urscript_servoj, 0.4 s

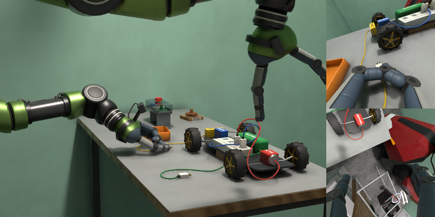R joints -12 68 33 8 -113 14, 810 -52 218, 45 8 -89, 89 -4 45, 126, tips 0 -75 146, 12 74 147, -12 74 147. L joints 27 -5 100 52 -68 25, 592 356 17, 87 20 -45, 5 -95 -31, 0, tips 0 10 146, 12 22 97, -12 -13 146. Torso joints 605. Camera 494 -894 359, 7 98 -19, 100 -8 0
servoj([-0.2104, 1.1836, 0.5845, 0.1457, -1.9689, 0.2394]) # right
rq_move(0) # right
set_thumb([0.000, -0.075, 0.146]) # right
set_index([0.012, 0.074, 0.147]) # right
set_middle([-0.012, 0.074, 0.147]) # right
servoj([0.4695, -0.0868, 1.7432, 0.8994, -1.1923, 0.4381]) # left
rq_move(255) # left
set_thumb([0.000, 0.010, 0.146]) # left
set_index([0.012, 0.022, 0.097]) # left
set_middle([-0.012, -0.013, 0.146]) # left
set_torso([0.605])

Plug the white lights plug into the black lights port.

servoj([0.4400, -0.0515, 1.8892, 0.8464, -1.2823, 0.7337]) # left
set_thumb([0.000, 0.003, 0.143]) # left
set_index([0.012, 0.021, 0.098]) # left
set_middle([-0.012, 0.003, 0.139]) # left
